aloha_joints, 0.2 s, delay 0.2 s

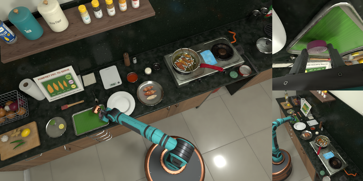R joints -44 1 112 19 27 -26, 558 530 43, 37 56 -74, -84 55 0, 48. Base. Camera 76 263 1498, 39 -5 -92, -25 -97 -6
[-0.773, 0.015, 1.956, 0.329, 0.467, -0.456, 0.43, 0.000, 0.000, 0.000]

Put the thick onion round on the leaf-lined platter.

[-0.774, 0.032, 1.976, 0.354, 0.430, -0.485, 0.42, 0.000, 0.000, 0.000]
